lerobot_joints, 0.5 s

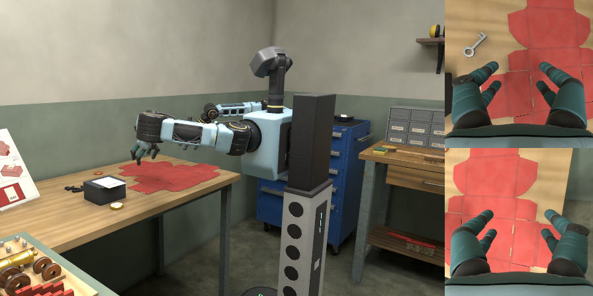R joints 100 41 -99 94 -100 59 -38, 610 -118 123, 49 23 -84, 14 -97 -18, 80, tips 19 -48 131, 19 48 131, -19 48 131, -19 -48 131. L joints 104 52 -104 100 -99 57 -38, 597 189 121, 51 -19 -84, -7 -98 18, 63, tips 19 40 131, 19 -40 131, -19 -40 131, -19 40 131. Torso joints 597. Base. Camera -563 1151 508, 58 -78 -22, -80 -60 2
{"right_j1.pos": 100.0, "right_j2.pos": 40.6, "right_j3.pos": -98.7, "right_j4.pos": 94.0, "right_j5.pos": -99.6, "right_j6.pos": 58.9, "right_j7.pos": -37.7, "right_grip.pos": 71, "right_thumb_x.pos": 18.6, "right_thumb_y.pos": -47.8, "right_thumb_z.pos": 131.4, "right_index_x.pos": 18.6, "right_index_y.pos": 48.2, "right_index_z.pos": 130.9, "right_middle_x.pos": -18.6, "right_middle_y.pos": 48.2, "right_middle_z.pos": 130.9, "right_ring_x.pos": -18.6, "right_ring_y.pos": -48.2, "right_ring_z.pos": 130.9, "left_j1.pos": 104.3, "left_j2.pos": 51.7, "left_j3.pos": -103.9, "left_j4.pos": 100.5, "left_j5.pos": -98.9, "left_j6.pos": 57.3, "left_j7.pos": -38.1, "left_grip.pos": 56, "left_thumb_x.pos": 18.6, "left_thumb_y.pos": 39.6, "left_thumb_z.pos": 131.1, "left_index_x.pos": 18.6, "left_index_y.pos": -39.6, "left_index_z.pos": 131.2, "left_middle_x.pos": -18.6, "left_middle_y.pos": -39.6, "left_middle_z.pos": 131.2, "left_ring_x.pos": -18.6, "left_ring_y.pos": 39.7, "left_ring_z.pos": 131.5, "t1.pos": 596.9, "forward.pos": 0.0, "left.pos": 0.0, "turn_left.pos": 0.0}

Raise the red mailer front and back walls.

{"right_j1.pos": 89.7, "right_j2.pos": 38.3, "right_j3.pos": -103.5, "right_j4.pos": 90.9, "right_j5.pos": -118.7, "right_j6.pos": 45.0, "right_j7.pos": -28.8, "right_grip.pos": 71, "right_thumb_x.pos": 18.6, "right_thumb_y.pos": -47.8, "right_thumb_z.pos": 131.4, "right_index_x.pos": 18.6, "right_index_y.pos": 47.7, "right_index_z.pos": 130.7, "right_middle_x.pos": -18.6, "right_middle_y.pos": 47.7, "right_middle_z.pos": 130.7, "right_ring_x.pos": -18.6, "right_ring_y.pos": -47.7, "right_ring_z.pos": 130.7, "left_j1.pos": 92.6, "left_j2.pos": 46.8, "left_j3.pos": -107.9, "left_j4.pos": 95.9, "left_j5.pos": -119.5, "left_j6.pos": 42.7, "left_j7.pos": -27.4, "left_grip.pos": 56, "left_thumb_x.pos": 18.6, "left_thumb_y.pos": 39.8, "left_thumb_z.pos": 131.1, "left_index_x.pos": 18.6, "left_index_y.pos": -40.4, "left_index_z.pos": 131.5, "left_middle_x.pos": -18.6, "left_middle_y.pos": -40.4, "left_middle_z.pos": 131.5, "left_ring_x.pos": -18.6, "left_ring_y.pos": 40.0, "left_ring_z.pos": 131.5, "t1.pos": 596.9, "forward.pos": 0.0, "left.pos": 0.0, "turn_left.pos": 0.0}
